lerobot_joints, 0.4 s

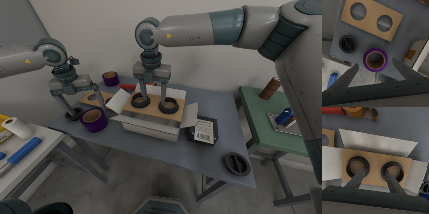R joints 111 6 -95 97 -70 85 -82, 515 83 162, 1 -1 -100, -16 -99 1, 69. L joints 113 70 -103 122 -80 93 -108, 476 391 112, 0 0 -100, 35 -94 0, 128. Torso joints 554. Base. Camera 136 12 503, 71 8 -70, 11 -99 0
{"right_j1.pos": 111.1, "right_j2.pos": 6.1, "right_j3.pos": -95.2, "right_j4.pos": 96.9, "right_j5.pos": -70.0, "right_j6.pos": 85.3, "right_j7.pos": -82.0, "right_grip.pos": 54, "left_j1.pos": 112.8, "left_j2.pos": 69.8, "left_j3.pos": -103.4, "left_j4.pos": 121.9, "left_j5.pos": -79.5, "left_j6.pos": 92.9, "left_j7.pos": -108.2, "left_grip.pos": 100, "t1.pos": 554.3, "forward.pos": 0.0, "left.pos": 0.0, "turn_left.pos": 0.0}

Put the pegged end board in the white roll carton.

{"right_j1.pos": 109.9, "right_j2.pos": 5.6, "right_j3.pos": -95.6, "right_j4.pos": 97.9, "right_j5.pos": -71.1, "right_j6.pos": 83.8, "right_j7.pos": -80.5, "right_grip.pos": 52, "left_j1.pos": 112.8, "left_j2.pos": 69.8, "left_j3.pos": -103.4, "left_j4.pos": 121.9, "left_j5.pos": -79.5, "left_j6.pos": 92.9, "left_j7.pos": -108.2, "left_grip.pos": 100, "t1.pos": 554.3, "forward.pos": 0.0, "left.pos": 0.0, "turn_left.pos": 0.0}
